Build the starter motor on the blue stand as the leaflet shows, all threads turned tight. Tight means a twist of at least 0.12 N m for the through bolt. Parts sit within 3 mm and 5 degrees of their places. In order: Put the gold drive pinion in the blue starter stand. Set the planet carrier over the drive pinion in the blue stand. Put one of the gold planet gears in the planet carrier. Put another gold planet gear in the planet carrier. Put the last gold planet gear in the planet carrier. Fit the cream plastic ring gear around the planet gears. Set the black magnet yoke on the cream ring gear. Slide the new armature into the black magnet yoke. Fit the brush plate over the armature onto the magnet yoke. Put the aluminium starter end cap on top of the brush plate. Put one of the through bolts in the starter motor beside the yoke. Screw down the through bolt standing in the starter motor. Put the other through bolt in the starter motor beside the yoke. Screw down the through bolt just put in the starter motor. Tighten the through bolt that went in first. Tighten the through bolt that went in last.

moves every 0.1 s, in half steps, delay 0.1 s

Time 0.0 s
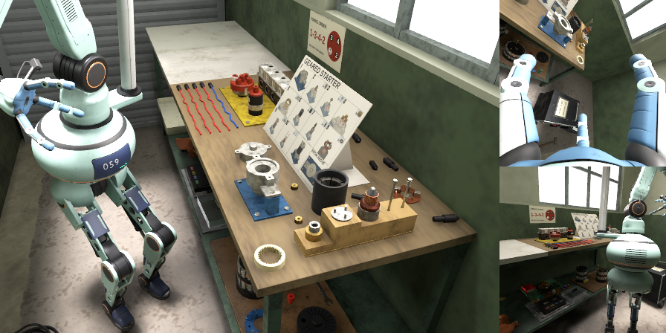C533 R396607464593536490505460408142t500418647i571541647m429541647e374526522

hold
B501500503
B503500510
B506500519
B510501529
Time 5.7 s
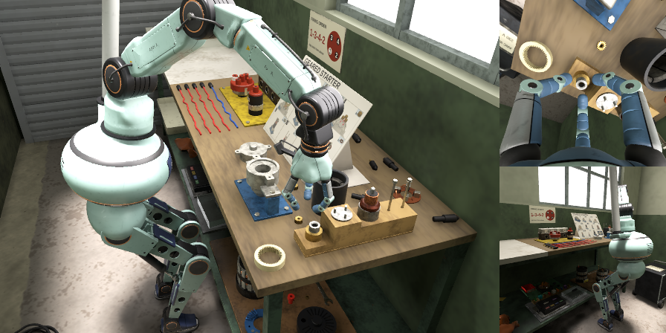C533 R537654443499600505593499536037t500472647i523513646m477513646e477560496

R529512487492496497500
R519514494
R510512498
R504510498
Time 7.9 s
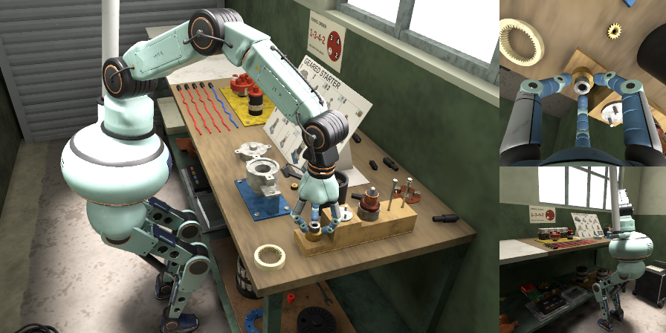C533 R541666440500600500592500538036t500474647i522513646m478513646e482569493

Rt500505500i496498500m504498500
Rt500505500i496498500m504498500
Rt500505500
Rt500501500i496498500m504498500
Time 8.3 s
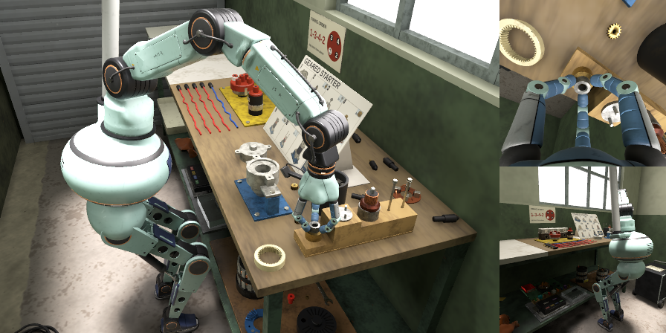C533 R541666440500600500592500538026t500479647i518511646m481511646e482569493

Ri496498500m499500500
Rt500502499i500499500m501499500
Rt500508497i494496497m507496497
Rt500511495i490494494m512493494
Rt500509496i491495495m510494495
Rt500509496i490494494m511493494
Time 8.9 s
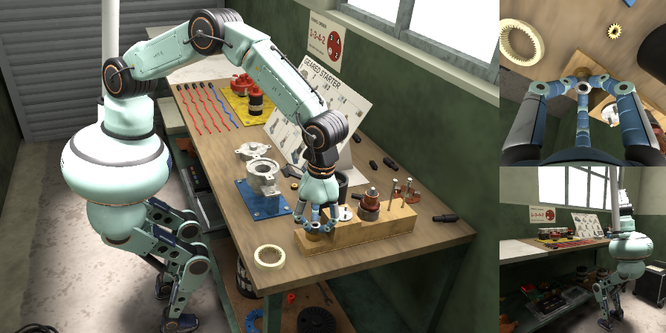C533 R541666440500600500592500538021t500482646i516509646m483510646e482569493

Ri490494495
hold
hold
R500476500
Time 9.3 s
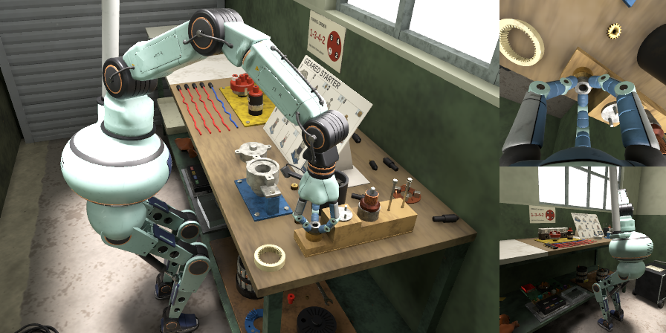C533 R541666440500600500592500538020t500482646i516509646m484510646e482569493

R499450503
R493428514
R486416532t500510496i489493494m512493494
R475422554500496500500t500511495i488492493m513492493
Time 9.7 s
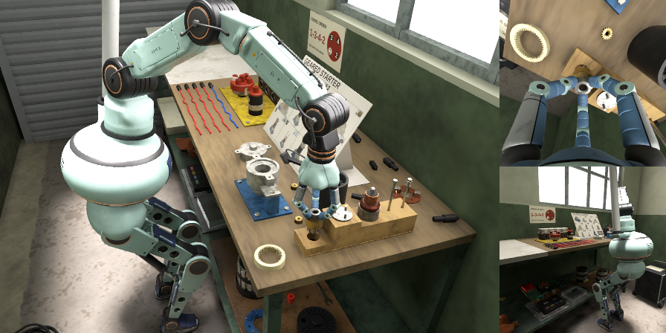C533 R540655442500600500592500538020t500482646i515509646m484510646e480564495

R466438573501492502500t500512494i486491492m515491492
R459456581501490502500t500513494m516491491
R455468583501490502500
R449474585501490502500i486491492
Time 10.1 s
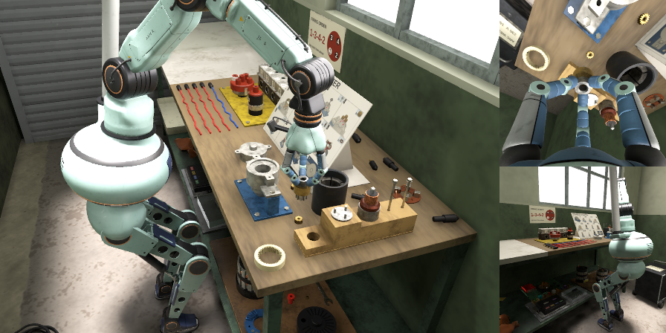C533 R532643458500600499590500543020t500483646i515509646m484510646e472548507

R446478586501488502500
R440478589500488500500
R439482585500490500500
R444488572501494502500
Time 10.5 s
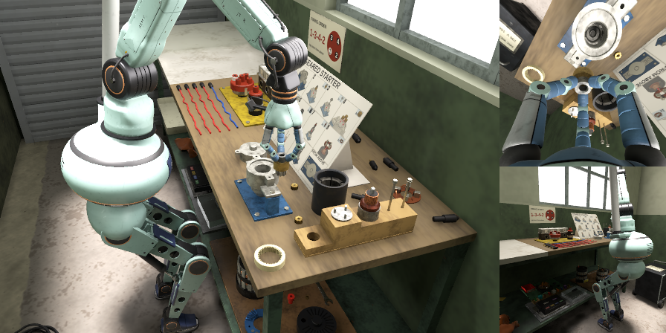C533 R519638476501600499586500551020t500483646i515509646m484510646e461535521

R455498557501496502500
R473506533
R487512516
R496512506
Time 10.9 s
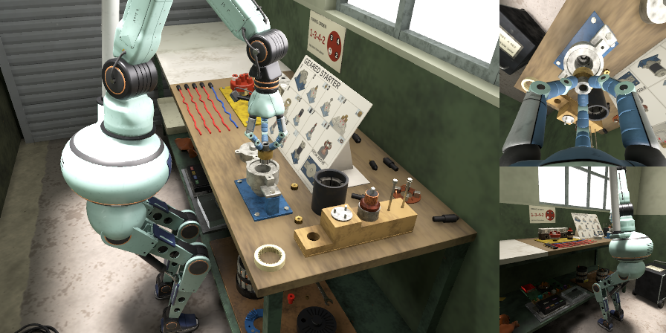C533 R511639487500600499585501553020t500483646i515509646m484510646e452529529

R499508503
R500502500
hold
hold
R500508500
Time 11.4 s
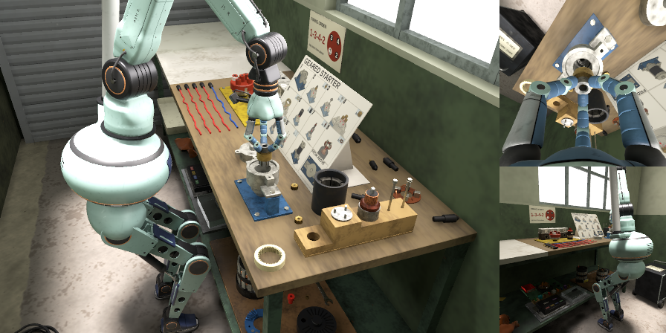C533 R511640487500600499585501553020t500483646i515509646m484510646e452529529

R498518501
R498524501
R497524499
R498520501
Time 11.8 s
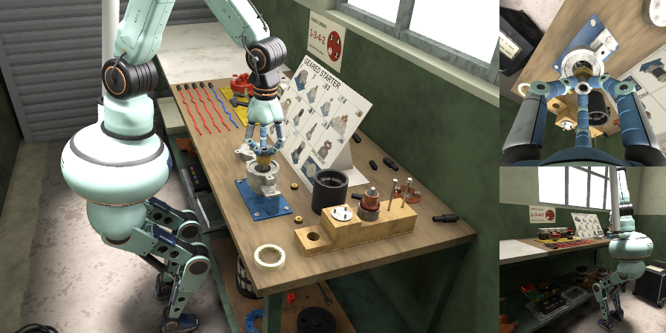C533 R510644487500600499585501553020t500483646i515509646m484510646e454530529

R498516501498500501500
R498514501
R498512501
R500514500
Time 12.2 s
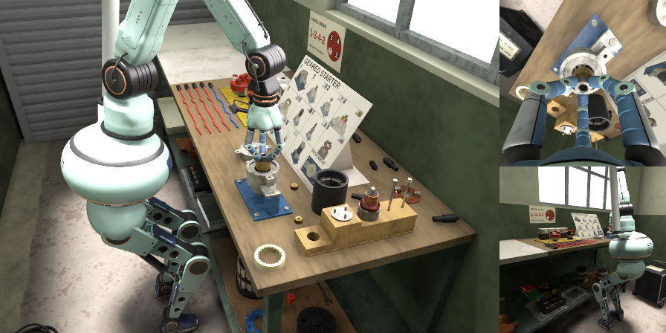C533 R510647487499600498585501553020t500483646i515509646m484510646e456531528

R500518500
R500522500
R500526500
R500522500
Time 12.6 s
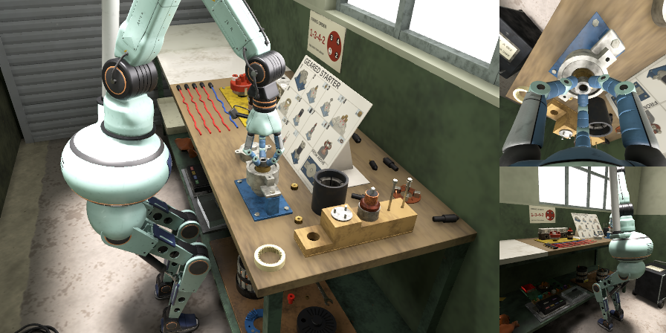C533 R510652487499600498585501553020t500483646i515509646m484510646e458532526

R500516500
R500508500
hold
hold
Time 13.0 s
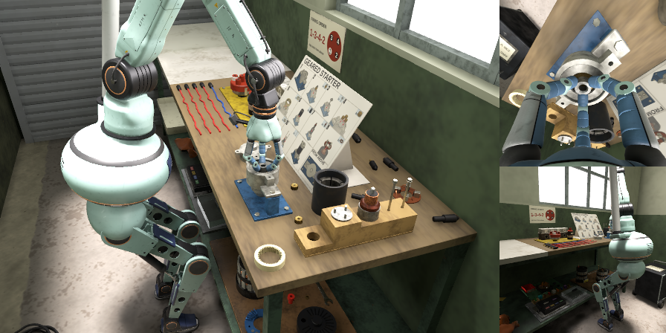C533 R510656487500600498585501553020t500483646i515509645m484510646e460533525

Rt500506497i493496496m508495496
Rt500501500i499500500m501500500
Rt500498500i502501500m498501500
Rt500496500i504502500m496502500
Rt500493500i506503500m495503500
Rt500491500i507504501m494504500
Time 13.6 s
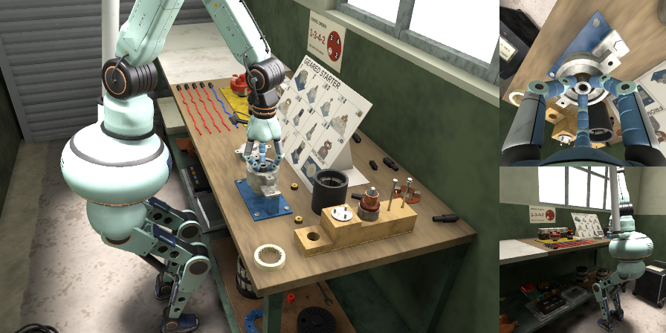C533 R510656487500600498585501553024t500481646i517510645m482510646e460533525

Rt500491501i508504502m493504501
Rt500491502i508504503m493504502
R500492500t500491502i508504502m493504502
R504472498i505503502m495503502
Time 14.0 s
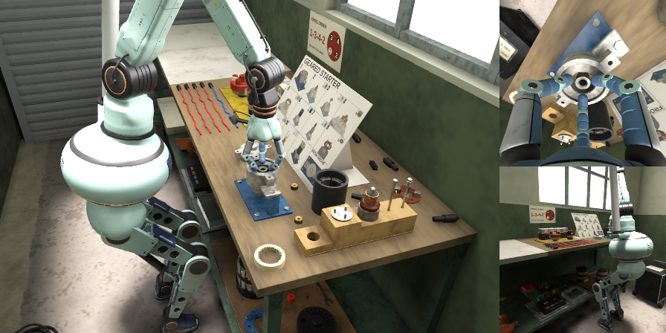C533 R510655487499600498585501553036t500473646i521512646m477513646e459533525

R518458486500504500500i504502501m497502501
R540454467500510500500t500498500i502501500m498501500
R560466452502520499500t500497500i503502500m497501500
R571482443502530499500i503502500
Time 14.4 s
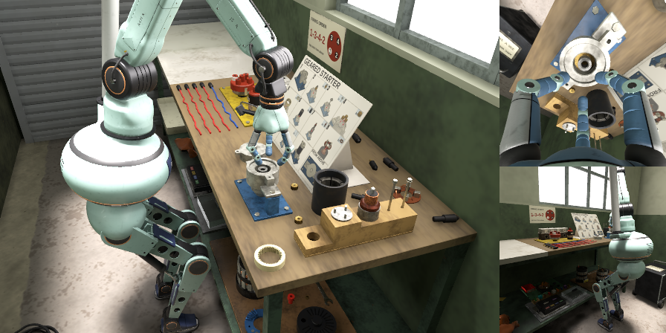C533 R516646483500600498588501548046t500468647i527515647m473516647e459533525

R572494441500534500500m498501500
R572498441500536500500
R569502442499538498500
R565504444499538498500
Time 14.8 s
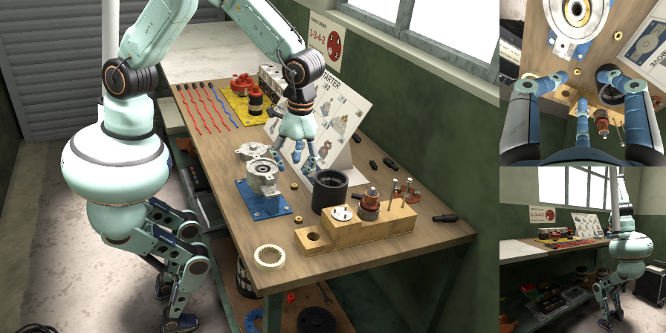C533 R532645470499600500597501523051t500466647i529517647m471517647e469541516

R558504447501534497500
R554504448501530497500
R552504449499528498500
R547504453499524498500
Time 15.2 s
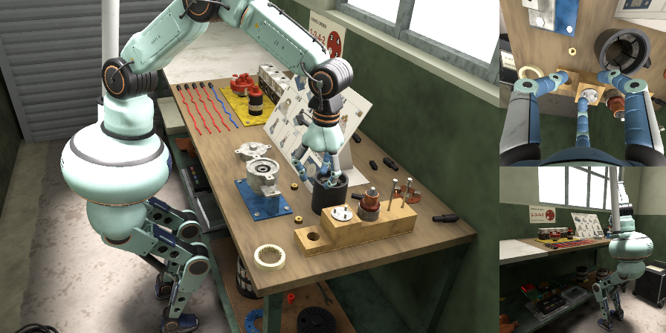C533 R545645458499600501600501498052t500466647i529517647m470517647e478554507

R545506457499522498500
R540508461499518498500
R533510466499512498500
R525512472499508498500
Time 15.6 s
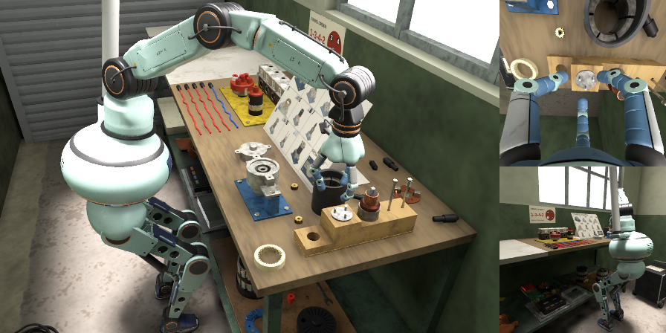C533 R554647449500600500599501483052t500466647i529517647m470517647e484567499

R516514482
R510516489500502500500
R507514495
R502510499
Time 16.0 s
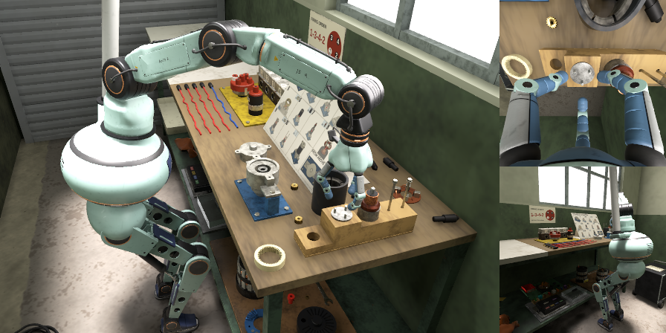C533 R557650445500600501598501480052t500466647i529517647m470517647e487576495

R500504500
hold
hold
hold
R500510500
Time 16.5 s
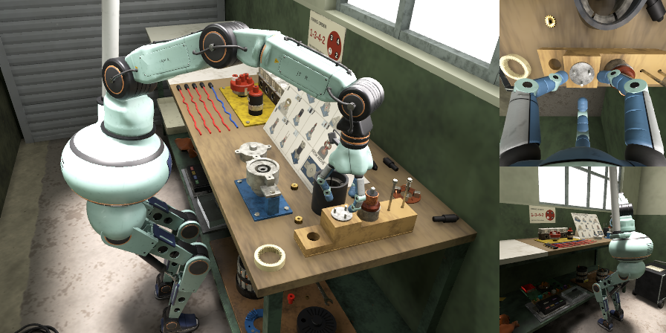C533 R557651445500600500598500480052t500466647i529517647m470517647e487577495

R497522499
R497530499
R499530498
R500526500
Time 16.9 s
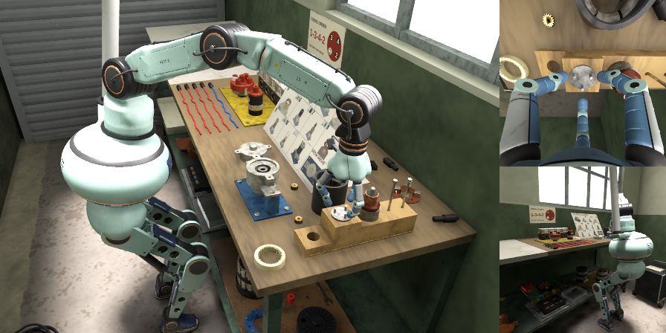C533 R557655445500600500598500480052t500466647i529517647m470517647e488578494

R500518500
R500508500
hold
hold
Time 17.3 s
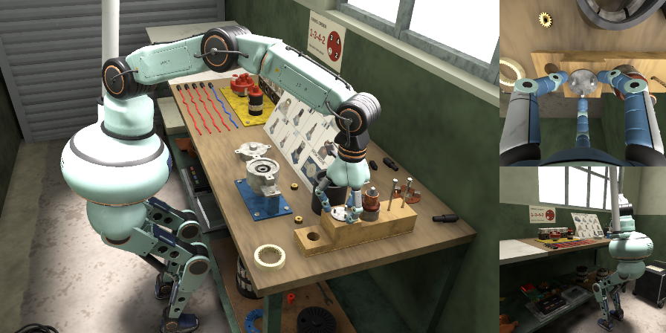C533 R557659445500600500598500480052t500466647i529517647m470517647e488579494

Rt500505500i495497500m505497500
hold
Rt500505500i495497500m505497500
Rt500505500i494497500m505497500
Rt500505500i495497500m505497500
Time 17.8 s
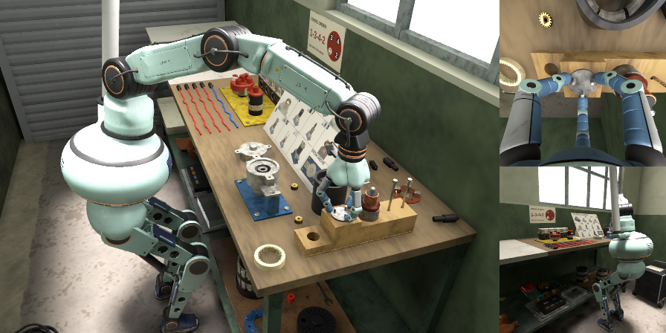C533 R557659445500600500598500480041t500471647i524514647m475514647e488579494

Rt500505500i494497500m506497500
Rt500502499i496498498m504498498
R500502500500502500500t500505498i492495496m508496496
Rt500508496i488493494m512493494
R500500500t500509496i487493494m513493494
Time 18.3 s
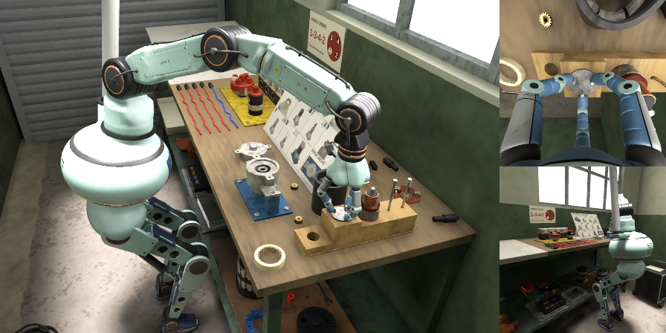C533 R557659445500600500598500479036t500474647i522513647m477513647e488579494

hold
hold
R500476500t500508497
R500450500
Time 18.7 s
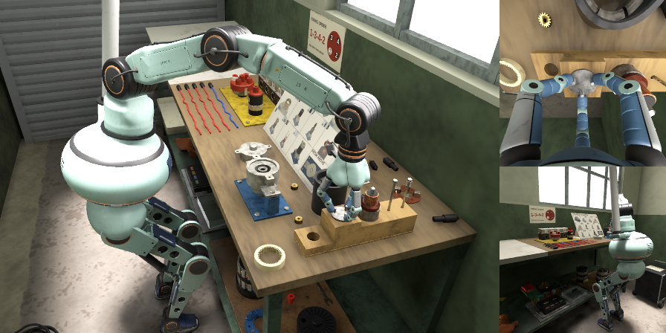C533 R557659445500600500598500479036t500474646i522513647m476513647e488579494

R500422500
R497408503
R488410514
R476428526
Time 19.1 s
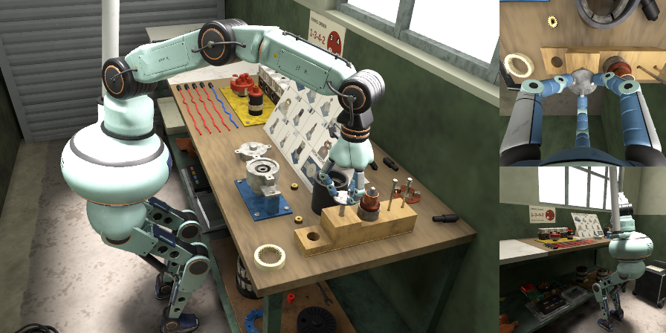C533 R557644445500600500598500479036t500474646i522513647m476513647e486574495

R469454533m514494494
R464472537
R459484542500498500500
R456488545
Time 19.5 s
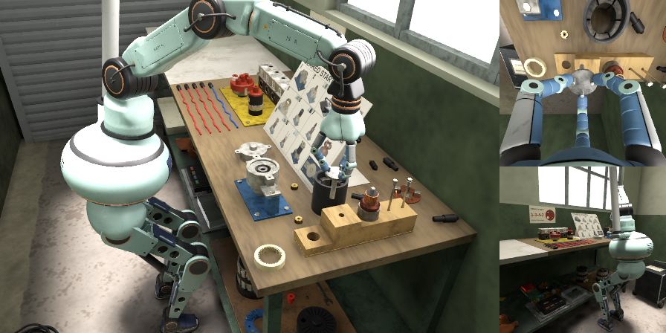C533 R551633452500600500598500479036t500475646i522513647m476513647e481560502

R453490547
R449492548501500502500
R446494552
R441494556m515495494
